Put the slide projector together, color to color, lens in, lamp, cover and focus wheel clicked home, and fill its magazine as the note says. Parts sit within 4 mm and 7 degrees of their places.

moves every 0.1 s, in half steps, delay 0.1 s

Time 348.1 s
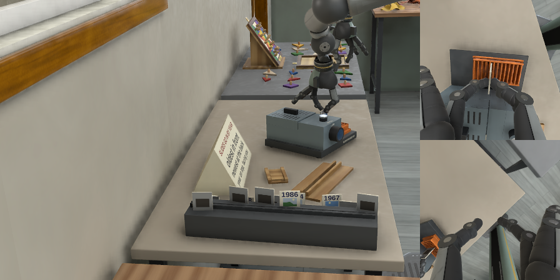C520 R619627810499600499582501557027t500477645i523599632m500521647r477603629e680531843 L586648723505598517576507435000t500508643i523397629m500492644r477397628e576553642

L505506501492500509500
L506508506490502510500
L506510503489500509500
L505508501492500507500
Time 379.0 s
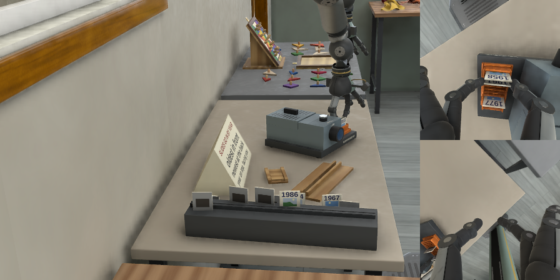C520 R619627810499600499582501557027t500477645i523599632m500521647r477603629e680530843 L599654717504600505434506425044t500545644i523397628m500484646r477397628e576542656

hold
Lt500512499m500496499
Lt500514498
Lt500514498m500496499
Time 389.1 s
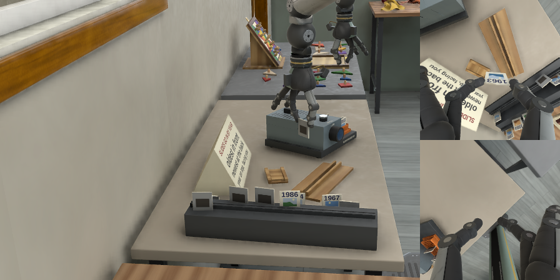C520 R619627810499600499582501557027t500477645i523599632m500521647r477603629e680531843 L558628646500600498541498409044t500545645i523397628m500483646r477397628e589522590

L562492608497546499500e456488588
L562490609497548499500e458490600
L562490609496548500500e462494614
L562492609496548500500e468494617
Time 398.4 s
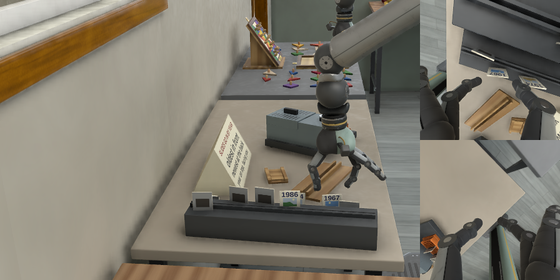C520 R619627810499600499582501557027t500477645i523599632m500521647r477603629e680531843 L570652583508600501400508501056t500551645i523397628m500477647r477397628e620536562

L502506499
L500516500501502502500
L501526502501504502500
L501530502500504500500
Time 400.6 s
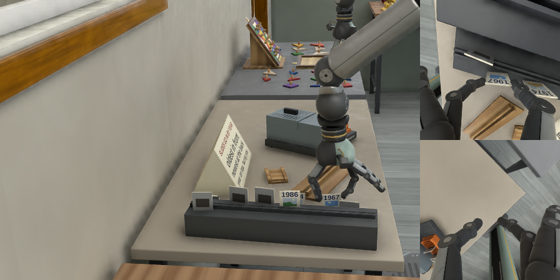C520 R619627810499600499582501557027t500477645i523599632m500521647r477603629e680531843 L570660584507600501400507503044t500547644i523397628m500485645r477397628e617538564

hold
L502496499
L502492499
L501484502
L501466502
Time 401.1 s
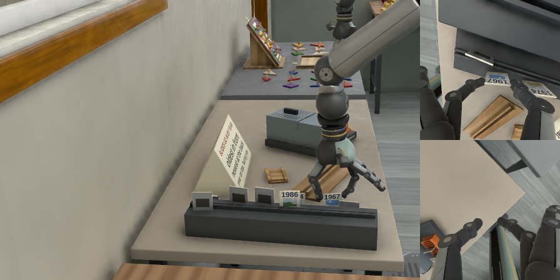C520 R619627810499600499582501557027t500477645i523599632m500521647r477603629e680531843 L570659583507600501400507503043t500545645i523397628m500484646r477397628e617538564

L503446501
L503428505
L504418516498498501500
L510422533498494501500
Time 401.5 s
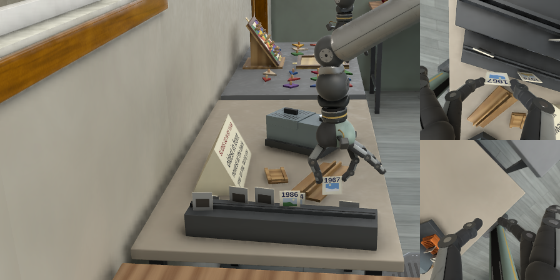C520 R619627810499600499582501557027t500477645i523599632m500521647r477603629e680531843 L570646585507600501400507503043t500545645i523397628m500484646r477397628e622535561

L513430555500490500500
L518450580499486503500
L520468599499482503500
Re497502499 L523482613499480503500e453490522
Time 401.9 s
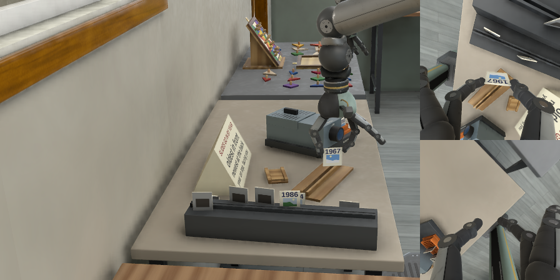C520 R619627810499600499582501557027t500477645i523599632m500521647r477603629e680531843 L573633598505600500400505494043t500545645i523397628m500484646r477397628e625532560

L526492621498480504500e439490535
Re498496501 L525494624498478504500e427494542
L526494626499476503500e418498554
L527494623500478504500e415500565
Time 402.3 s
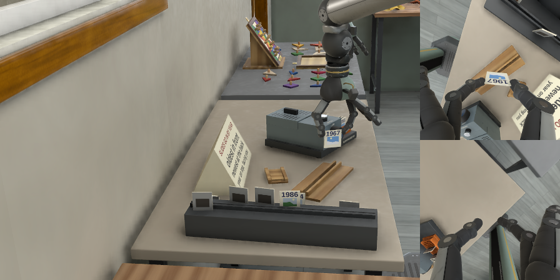C520 R619626810499600499582501557027t500477645i523599632m500521647r477603629e680531843 L578631625502600498403502478043t500545645i523397628m500484646r477397628e612531567

L526494621500478504500e411502578
L527494623500476504500e408494596
Re496496500 L527494623499476503500e410480616
L526492626499478503500e415472634
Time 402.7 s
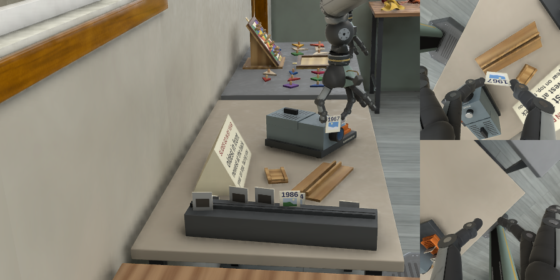C520 R619626810499600499582501557027t500477645i523599632m500521647r477603629e680531843 L584630652499600497408498461043t500545645i523397628m500484646r477397628e593530584

L524494622500478504500e432474638
L526492621499478505500e445482642
L528492625499476505500e459478657
L526494621500478504500e477484649
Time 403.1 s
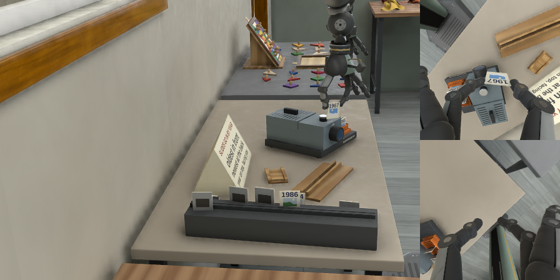C520 R619627810499600499582501557027t500477645i523599632m500521647r477603629e680531843 L588628679496600494416494447043t500545645i523397628m500484646r477397628e577525616

L526494621499478503500e491490641
L525498617499478503500e506484644
L522502612500480504500e516490629
Re496496500 L522518598500484504500e519516606
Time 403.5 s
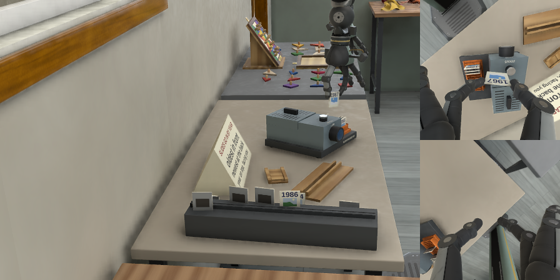C520 R619627810499600499582501557027t500477645i523599632m500521647r477603629e680531843 L593628706494599492426490433043t500545645i523397628m500484646r477397628e574521649

L519534577499486503500e518538584
L513548555501490502500e514540561
L507558533501494502500
L503554514
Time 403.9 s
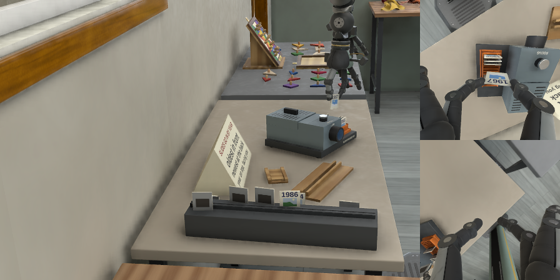C520 R619627810499600499582501557027t500477645i523599632m500521647r477603629e680531843 L596637722493599490433488426043t500545645i523397628m500484646r477397628e579527669

L503546501e503546505
L501530497e500534496
L501514497
hold
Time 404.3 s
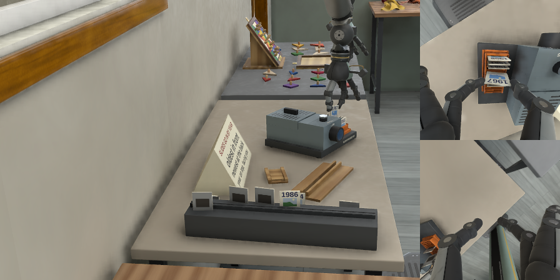C520 R619627810500600499582501557027t500477645i523599632m500521647r477603629e680531843 L596646723492599491434488426043t500545645i523397628m500484646r477397628e580536672

L503500498
hold
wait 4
L501498495
hold
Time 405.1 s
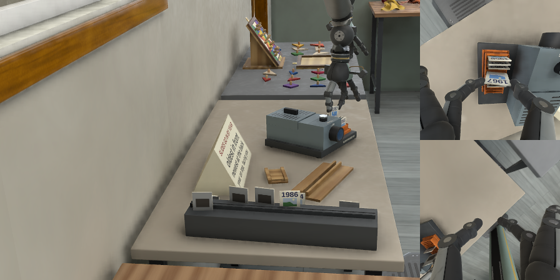C520 R619627810499600499582501557027t500477645i523599632m500521647r477603629e680531843 L596646723492599491434488426043t500545645i523397628m500484646r477397628e580536672

hold
hold
L505502493503500501500
L509506488
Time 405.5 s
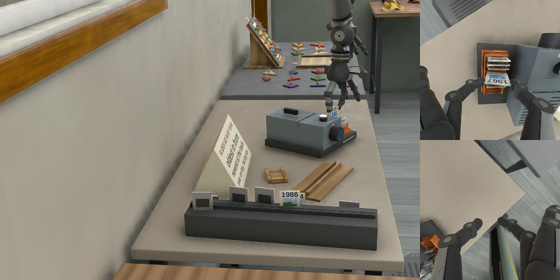C520 R619627810499600499582501557027t500477645i523599632m500521647r477603629e680531843 L596646722492599491434488426043t500545645i523397628m500484646r477397628e580536672

L507510492501500502500
L502510496
L502508499
L503506501502500499500
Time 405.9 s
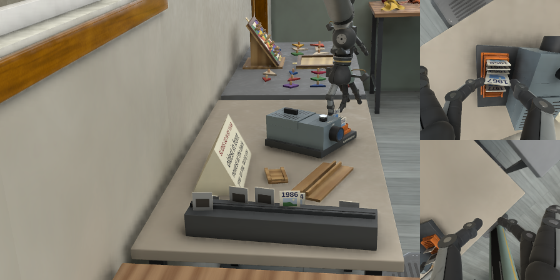C520 R619627810499600499582501557027t500477645i523599632m500521647r477603629e680531843 L597648721491599492434488426043t500545645i523397628m500484646r477397628e579538671

L501508497508500493500
L497510490515500489500
L495514487515500487500
L493518488514500488500
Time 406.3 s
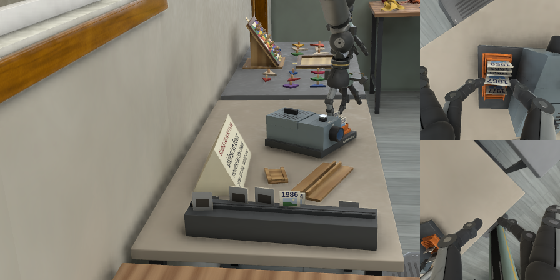C520 R619627810499600499582501557027t500477645i523599632m500521647r477603629e680531843 L597651721497600499433497426043t500545645i523397628m500484646r477397628e578539665

L496516493511500491500
L500512496
L501508497502500499500
hold
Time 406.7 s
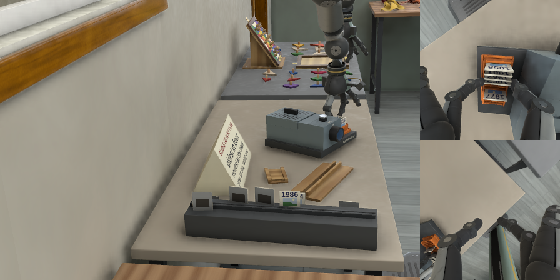C520 R619627810499600499582501557027t500477645i523599632m500521647r477603629e680531843 L596654720503600505433506426043t500545645i523397628m500484646r477397628e576543657

hold
hold
Lt500512499m500496499
Lt500514498
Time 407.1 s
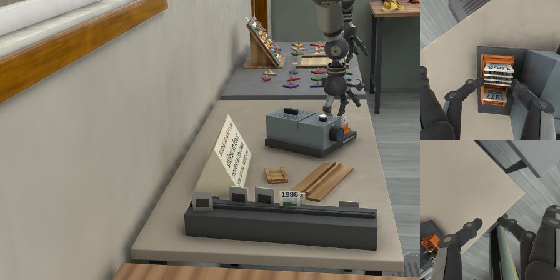C520 R619627810499600499582501557027t500477645i523599632m500521647r477603629e680531843 L596654720503600505433506426044t500545645i523397628m500484646r477397628e576543657

Lt500514498m500496499
Lt500506499m500494500
Lt500498501m500496501
Lt500494502m500498501
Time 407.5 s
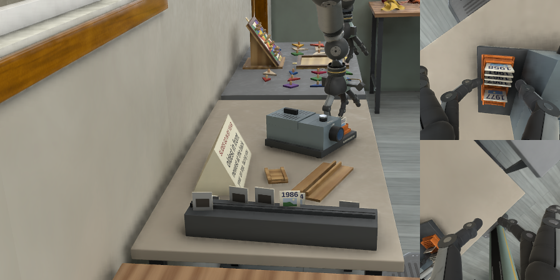C520 R619627810499600499582501557027t500477645i523599632m500521647r477603629e680531843 L596655720503600505433506426061t500557643i523397628m500478645r477397628e576543657

Lt500492503m500500501
Lt500495501
Lt500498500m500500501
hold
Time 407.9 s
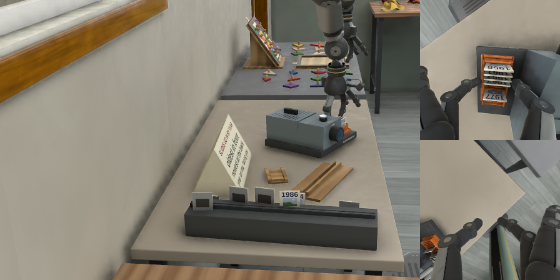C520 R619627810499600499582501557027t500477645i523599632m500521647r477603629e680531843 L596655720503600505433506426055t500550645i523397628m500477646r477397628e576543657

Lt500501500
Lt500501500
hold
L502494499
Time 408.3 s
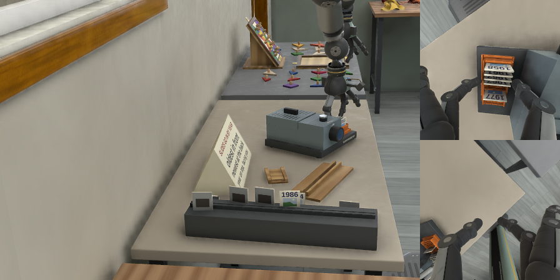C520 R619627810499600499582501557027t500477645i523599632m500521647r477603629e680531843 L596654720503600505433506426056t500551645i523397628m500477647r477397628e576543657

L503488498
L502472496
L500454496
L499438487500496500500
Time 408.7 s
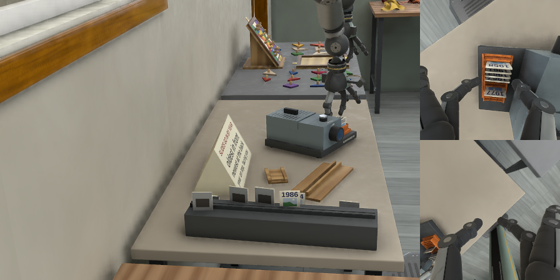C520 R619627810499600499582501557027t500477645i523599632m500521647r477603629e680531843 L596650720503600505433506426056t500551645i523397628m500477647r477397628e576541656

L499432473500490500500e492454470
L495440450500482500500e491456448
L491454427500474500500e491468424
L488476406499466498500e496484404
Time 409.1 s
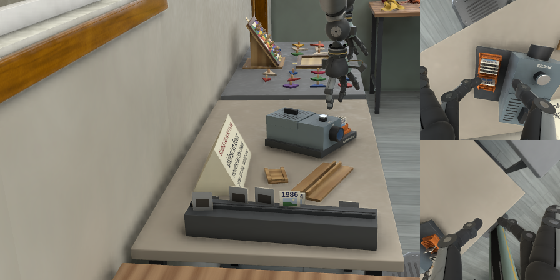C520 R619627810499600499582501557027t500477645i523599632m500521647r477603629e680530843 L595637712502600505441506419056t500551645i523397628m500477647r477397628e574532649

L482494388501458497500e503494388
Re496500500 L482506379500454500500e515502376
L481510375500454500500e523504374
L482510376500454500500e536504373
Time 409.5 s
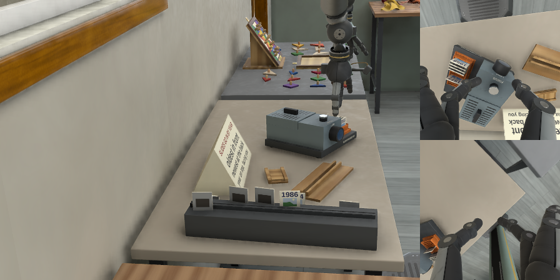C520 R619627810499600499582501557027t500477645i523599632m500521647r477603629e680530843 L591636688501600507470507405056t500551645i523397628m500477647r477397628e575530623

L482508376500452500500e548502374
L481508375500452500500e559502374
L481510375499454498500e567502383
L480510373499452498500e582502393
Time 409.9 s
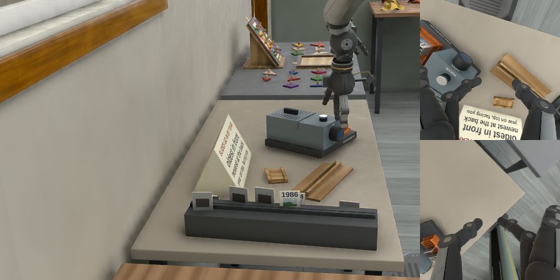C520 R619627810499600499582501557027t500477645i523599632m500521647r477603629e680531843 L587638661499600507506507400056t500551645i523397628m500477647r477397628e586530595

L481510375500454500500e588502399
L481510377500454500500e597516408
L481508375498454501500
L482510372498454501500
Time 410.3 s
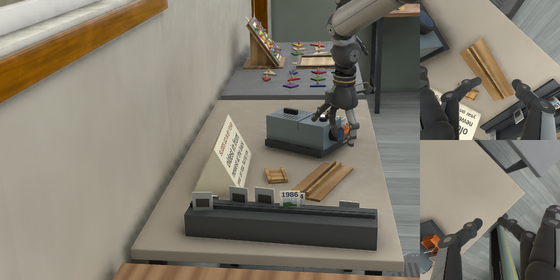C520 R619627810499600499582501557027t500477645i523599632m500521647r477603629e680531843 L582640634497600507541508409056t500551645i523397628m500477647r477397628e606532572

L480510376500452500500
L481508377500452500500
L481508375500452500500
L482510379500452500500
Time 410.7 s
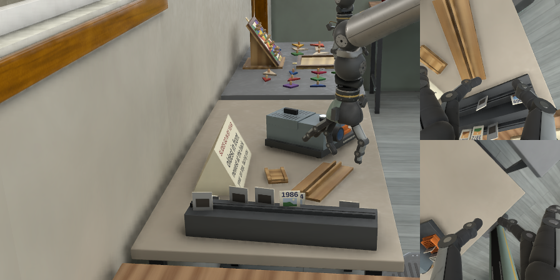C520 R619627810499600499582501557027t500477645i523599632m500521647r477603629e680531843 L578643607495600506571508430056t500551645i523397628m500477647r477397628e626534560

L480512380498454501500
L482518393497460499500
L488524410499466498500
L490524434500474500500
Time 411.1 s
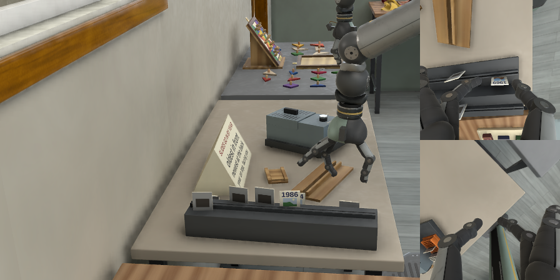C520 R619626810499600499582501557027t500477645i523599632m500521647r477603629e680531843 L573647582494600504590507457056t500551645i523397628m500477647r477397628e635534556

L494524457498484501500
L497520479499492503500
L501514495
L503506501
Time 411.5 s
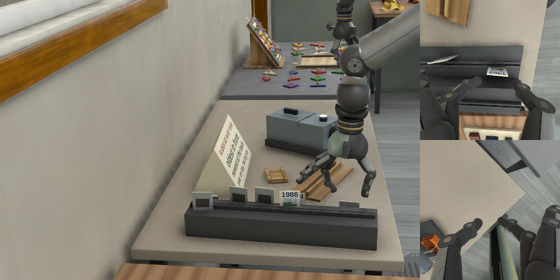C520 R619627810500600499582501557027t500477645i523599632m500521647r477603629e680531843 L572652574493600504594507467056t500551645i523397628m500477647r477397628e634535556

hold
hold
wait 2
L502498503
hold
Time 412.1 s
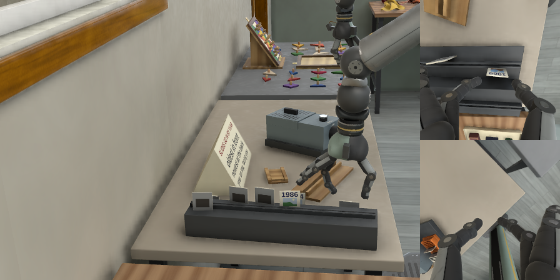C520 R619627810499600499582501557027t500477645i523599632m500521647r477603629e680531843 L572652574493600503594508467056t500551645i523397628m500477647r477397628e634535557

hold
L503500501
L503506501
L503514501
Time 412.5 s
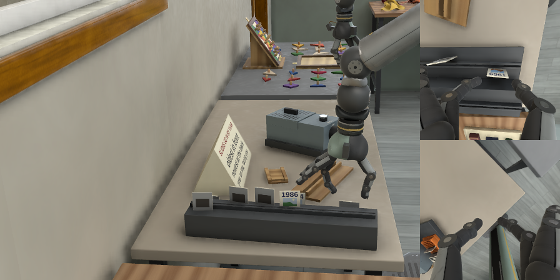C520 R619627810499600499582501557027t500477645i523599632m500521647r477603629e680531843 L572652574493600503594508467056t500551645i523397628m500477647r477397628e634535557

L503524501
L501530502500498500500
L501524502
L500514500
